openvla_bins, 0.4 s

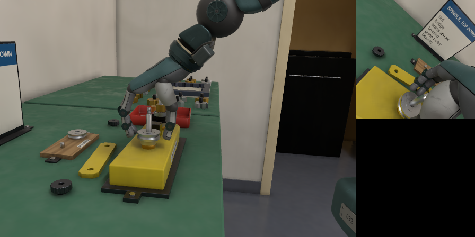R -53 22 548, -4 96 26, -97 -10 24, 53, tips 15 13 124, 24 80 125, 6 81 125. Camera 245, 4 -96 -26

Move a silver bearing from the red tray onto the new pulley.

129 107 122 128 128 128 141 128 128 128 128 128 128 128 128 128
